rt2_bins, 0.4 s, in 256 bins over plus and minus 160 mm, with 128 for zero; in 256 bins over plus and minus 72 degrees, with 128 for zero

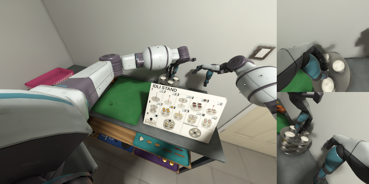R 959 104 195, 11 18 -98, 52 83 21, 119, tips 21 -14 152, 30 130 154, 6 130 154. L 872 316 173, 1 -2 -100, -63 -78 1, 41, tips 21 -27 154, 34 -89 155, 9 -89 154. Base. Head 42 43. Camera 159 56 630, 54 49 -69, 67 -74 0

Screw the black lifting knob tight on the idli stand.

0 128 128 128 128 128 128 0 128 128 128 128 128 128 128 128 128 128 128 128 128 128 170 167 128 128 128 128 128 128 128 128 128 128 128 128 128 128
